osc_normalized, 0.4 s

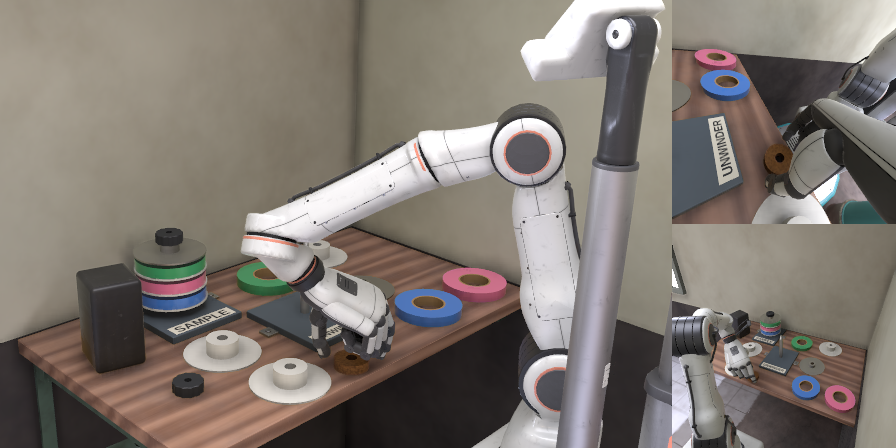R 411 83 34, 20 -21 -96, -73 -69 0, 49, tips 22 18 177, 22 115 178, 9 62 106, -14 57 94, -31 56 84. Base. Camera -502 1082 757, 65 -68 -34, -71 -70 2

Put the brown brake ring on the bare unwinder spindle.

[-0.003, 0.004, -0.107, 0.000, 0.000, 0.000, 0.61, 0.001, 0.068, -0.006, 0.003, -0.064, -0.006, 0.000, 0.000, -0.013, 0.000, 0.007, -0.011, 0.002, 0.000, -0.009, 0.000, 0.000, 0.000]
